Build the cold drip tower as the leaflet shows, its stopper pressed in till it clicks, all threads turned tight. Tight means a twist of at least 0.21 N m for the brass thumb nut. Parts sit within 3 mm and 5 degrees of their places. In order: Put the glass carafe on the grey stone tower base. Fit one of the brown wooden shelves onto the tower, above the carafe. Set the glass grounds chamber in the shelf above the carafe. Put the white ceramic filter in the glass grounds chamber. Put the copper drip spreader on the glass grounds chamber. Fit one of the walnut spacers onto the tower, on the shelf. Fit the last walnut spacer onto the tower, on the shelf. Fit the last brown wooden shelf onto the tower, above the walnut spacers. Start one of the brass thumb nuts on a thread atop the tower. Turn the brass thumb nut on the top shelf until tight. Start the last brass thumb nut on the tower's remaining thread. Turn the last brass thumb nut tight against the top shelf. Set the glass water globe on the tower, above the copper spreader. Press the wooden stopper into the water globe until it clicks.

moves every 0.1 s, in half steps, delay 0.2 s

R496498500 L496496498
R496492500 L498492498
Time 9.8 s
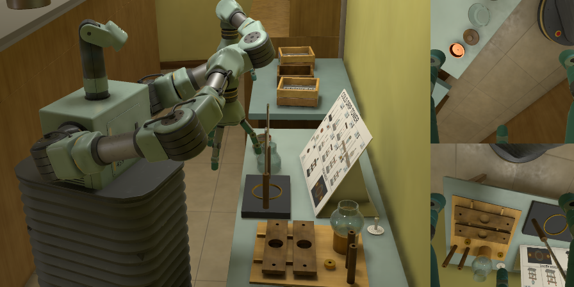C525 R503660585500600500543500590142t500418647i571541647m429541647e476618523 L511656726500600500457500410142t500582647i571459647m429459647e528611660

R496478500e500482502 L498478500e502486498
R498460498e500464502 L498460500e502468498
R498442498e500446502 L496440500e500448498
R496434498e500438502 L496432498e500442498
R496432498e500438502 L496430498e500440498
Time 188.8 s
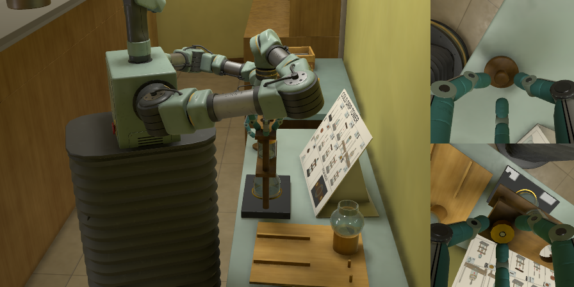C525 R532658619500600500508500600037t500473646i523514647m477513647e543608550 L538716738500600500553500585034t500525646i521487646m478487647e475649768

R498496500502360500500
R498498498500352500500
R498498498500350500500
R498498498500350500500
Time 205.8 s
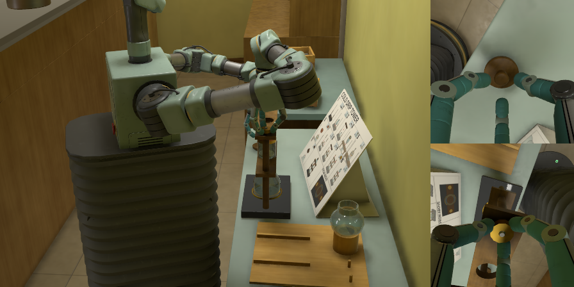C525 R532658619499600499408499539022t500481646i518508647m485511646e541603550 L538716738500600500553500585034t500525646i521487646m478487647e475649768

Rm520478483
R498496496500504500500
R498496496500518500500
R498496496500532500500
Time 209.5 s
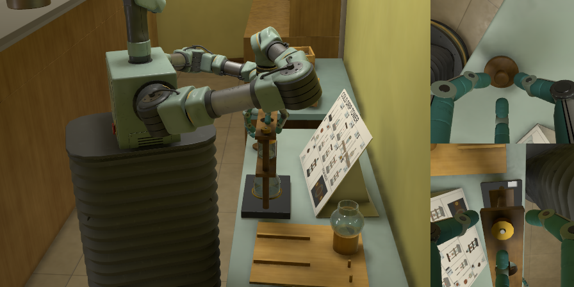C525 R532656619499600500425499567066t500459646i536520647m465520647e542603550 L538716738500600500553500585034t500525646i521487646m478487647e475649768

R545486451
R567512429
R581534415502500498500
R589550407
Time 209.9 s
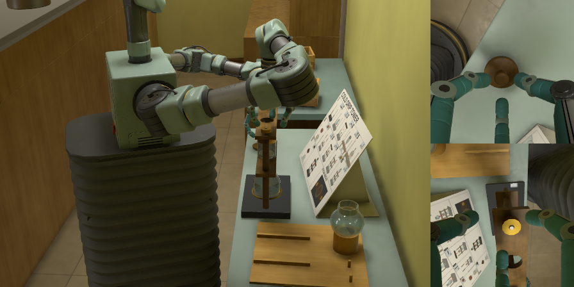C525 R536651615499600500425499567066t500459646i536520647m465520647e539600546 L538716738500600500553500585034t500525646i521487646m478487647e475649768

R589560405
R589566405
R587570407
R587572409
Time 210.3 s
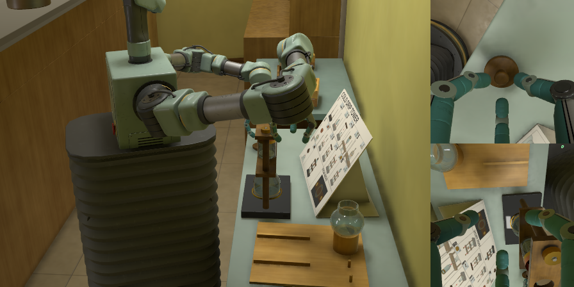C525 R550659601499600501425499567066t500459646i536520647m465520647e534605534 L538716738500600500553500585034t500525646i521487646m478487647e475649768

R587572409
R587574409
R585576409
R583576413500498498500
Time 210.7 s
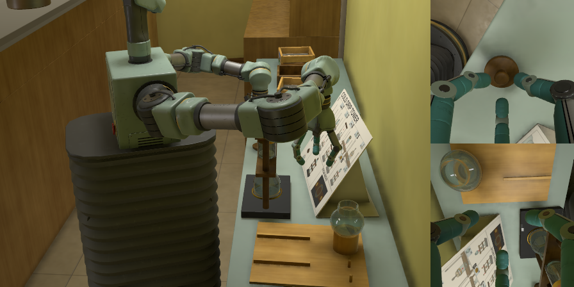C525 R564670587499600501425499567066t500459646i536520647m465520647e530612526 L538716738500600500553500585034t500525646i521487646m478487647e475649768

R575576419
R561566435
R545554451
R524536470498500498500
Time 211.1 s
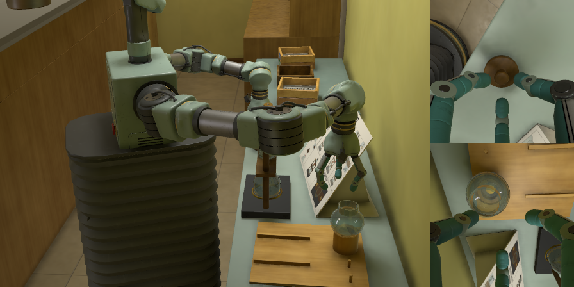C525 R577682574499600501425499566066t500459646i536520647m465520647e529619523 L538716737500600500553500585034t500525646i521487646m478487647e475649768

hold
hold
hold
hold
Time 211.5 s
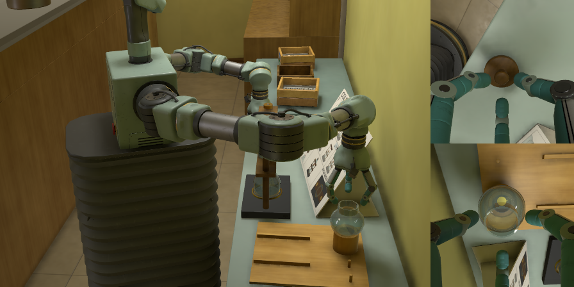C525 R582688569500600500425499566066t500459646i536520647m465520647e529622522 L538716737500600500553500585034t500525646i521487646m478487647e475649768

R500512502
R500528504
R500542504e510514510
R498546502
R498534502
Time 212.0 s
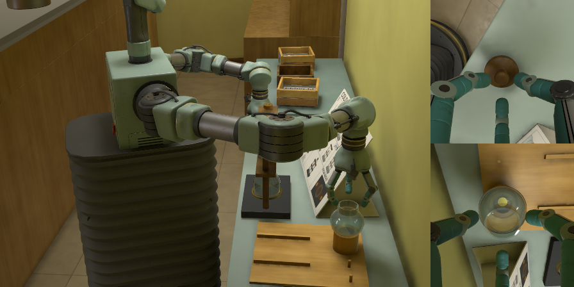C525 R582690569500600500425500566066t500459646i536520647m465520647e529623523 L538716738500600500553500585034t500525646i521487646m478487647e475649768

hold
hold
hold
hold
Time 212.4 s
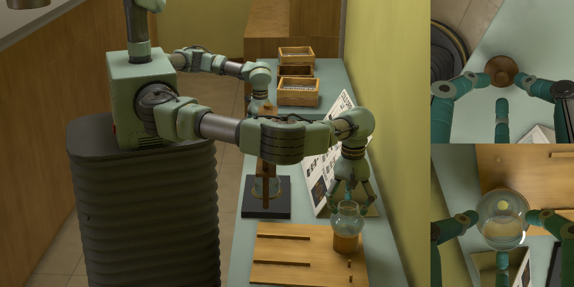C525 R582696570500600500425500566066t500459646i536520647m465520647e530625523 L538716737500600500553500585034t500525646i521487646m478487647e475649768

Rt500504500i496498500m503498500
Rt500505500i495497500m504498500
Rm504498500
Rt500505500i495497500m504498500
Rt500505500i495497500m504497500
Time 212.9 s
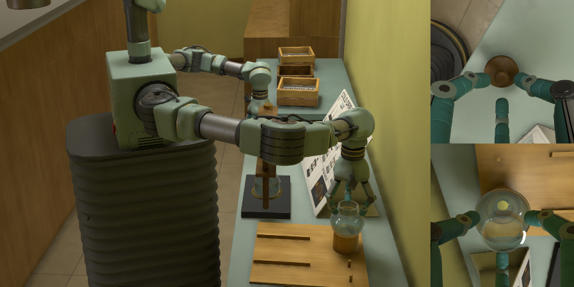C525 R582696570500600500425500566061t500462646i533519647m466519647e530625523 L538716737500600500553500585034t500525646i521487646m478487647e475649768

Ri499500500m504497500
Rt500499500m504498500
Rt500502499i495497498
Rt500509498i487492496m510494497
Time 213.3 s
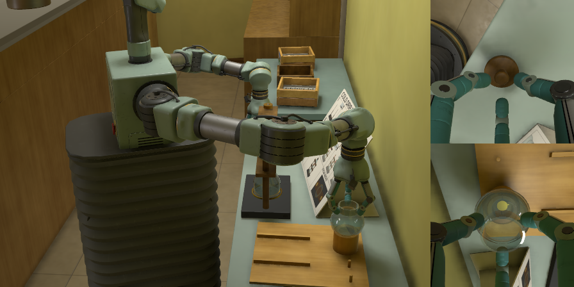C525 R582696570500600500425500566052t500466647i530517647m470517647e530625523 L538716737500600500553500585034t500525646i521487646m478487647e475649768

Rt500515495i480488492m517490493
R498494498t500516495i479488491m520489491
R498480500
R498462500
